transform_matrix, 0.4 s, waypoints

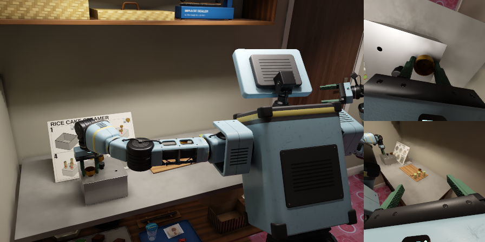R 277 -347 1236, 59 77 -25, 80 -50 34, 110. L 307 772 935, -2 0 -100, -20 98 0, 46. Base. Camera -856 717 1642, 88 -27 -38, -28 -96 4
right matrix: -0.140 0.796 0.590 0.277 0.401 -0.499 0.768 -0.347 0.905 0.344 -0.250 1.236; gripper: 0.110
left matrix: -0.980 -0.199 -0.018 0.307 -0.199 0.980 0.000 0.772 0.017 0.003 -1.000 0.935; gripper: 0.046
base: 0.000 0.000 0.000

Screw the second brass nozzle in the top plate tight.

right matrix: -0.140 0.796 0.589 0.278 0.401 -0.499 0.768 -0.347 0.905 0.344 -0.250 1.236
left matrix: -0.800 0.600 -0.016 0.307 0.600 0.800 -0.001 0.772 0.013 -0.010 -1.000 0.935; gripper: 0.038
